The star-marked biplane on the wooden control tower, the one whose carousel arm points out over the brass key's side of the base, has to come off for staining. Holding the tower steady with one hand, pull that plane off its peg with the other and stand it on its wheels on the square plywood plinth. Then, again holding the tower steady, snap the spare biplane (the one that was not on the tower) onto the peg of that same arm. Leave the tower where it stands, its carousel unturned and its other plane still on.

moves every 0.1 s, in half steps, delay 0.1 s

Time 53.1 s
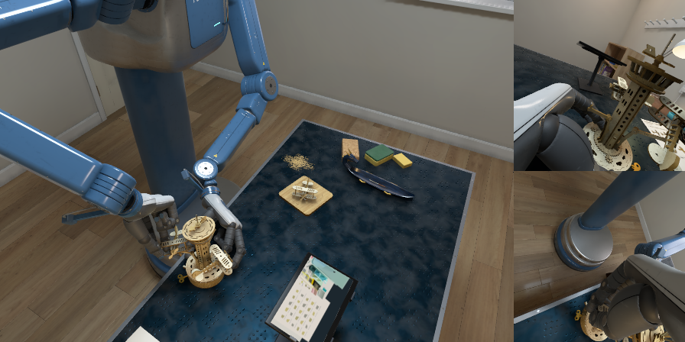C542 R436694393527592472498530596000t521557676i534571678m509577677r486561579l469559572e340564405 L464722403467549420410509543086t522496677i534405678m510373678r486439580l469441573e504674563

Rt500508497i497493497m500498500
hold
hold
R500502504499500503500
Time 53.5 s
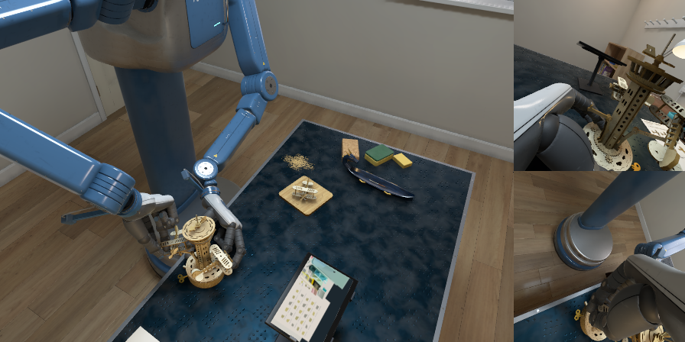C542 R436694393527592472498530595000t521557676i534571678m509576677r486561579l469559572e340563405 L464722403467549420410509543086t522496677i534405678m510373678r486439580l469441573e504674563

R501506506495500504500
R499508507495500502500
R493506505496500500500
R493504503497498499500t501511497i497492497
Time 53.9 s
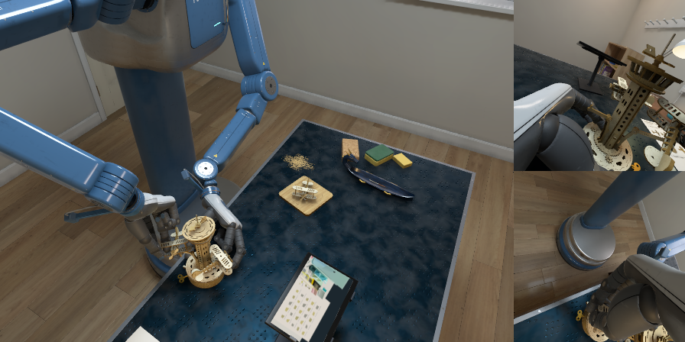C542 R436696393526592470497532595000t521557676i534571678m509576677r486561579l469559572e340564405 L464722403467549420410509543086t521496677i534405678m510373678r486439580l469441573e504674563

Rt501509497i498493497
R500500500 Lt501483500m499507500
R502498499
R503498497
